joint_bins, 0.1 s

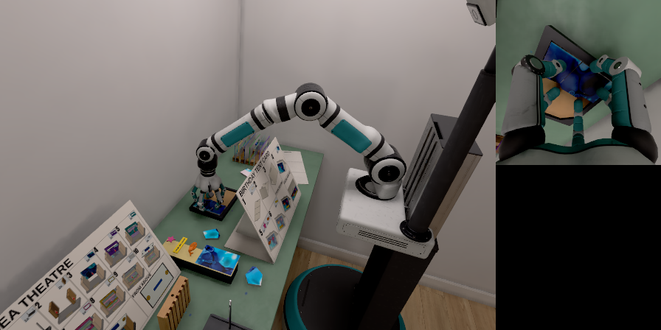R joints -15 49 79 0 52 35, 673 162 37, 0 0 -100, 94 -35 0, 69, tips 0 -44 147, 40 -13 147, 25 34 146, -25 34 146, -40 -13 146. Torso joints 637. Base. Camera 214 984 841, 28 -79 -55, -93 -37 4

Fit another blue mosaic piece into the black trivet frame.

128 127 128 128 129 128 112 128 128 128 128 128 128 128 128 128 128 128 128 128 128 128 128 128 128 128
